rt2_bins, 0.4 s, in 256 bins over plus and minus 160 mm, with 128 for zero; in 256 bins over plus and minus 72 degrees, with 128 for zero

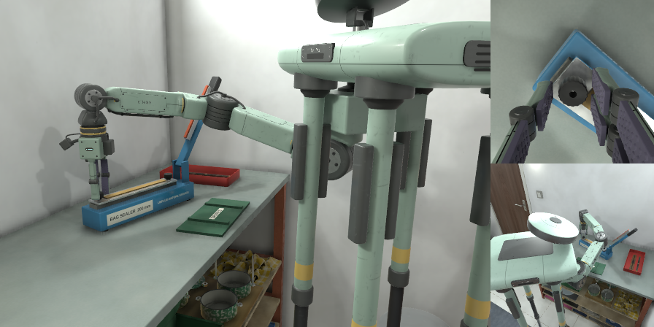R 408 603 105, 0 0 -100, 96 -26 0, 36. Base. Camera -693 552 436, 92 -30 -24, -31 -95 1

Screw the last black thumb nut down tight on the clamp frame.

0 128 128 128 128 128 218 179 128 128 128
